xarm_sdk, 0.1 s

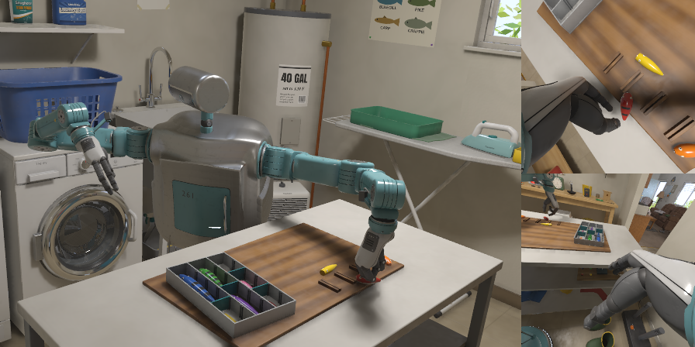R 439 -171 151, -24 41 -88, 87 50 0, 96, tips 15 -12 123, 21 106 124, 4 106 125. L 515 579 54, -53 31 -79, -66 43 61, 9, tips 15 -30 125, 15 -64 125, 7 -43 74. Base. Camera 1762 556 674, -93 -21 -31, -25 97 7
right.set_servo_cartesian([438.7, -171.3, 150.8, -179.8, -28.2, 119.8])
right.set_gripper_position(850)
right.move_thumb(15.0, -12.0, 123.1)
right.move_index(21.2, 105.6, 124.3)
right.move_middle(4.0, 106.3, 125.3)
left.set_servo_cartesian([515.3, 579.3, 54.3, 142.3, -1.1, -122.2])
left.set_gripper_position(81)
left.move_thumb(14.9, -29.5, 124.7)
left.move_index(15.1, -64.0, 125.3)
left.move_middle(6.7, -43.3, 73.9)
base.move(0.0, 0.0, 0.0)

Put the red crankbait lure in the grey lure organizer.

right.set_servo_cartesian([438.6, -171.2, 151.2, -179.8, -28.1, 119.8])
left.set_servo_cartesian([511.4, 580.5, 56.4, 156.0, -5.9, -120.1])
left.set_gripper_position(82)
left.move_thumb(15.1, -30.3, 124.7)
left.move_index(14.9, -64.0, 125.2)
left.move_middle(6.6, -43.3, 73.9)
base.move(0.0, -0.1, 0.0)
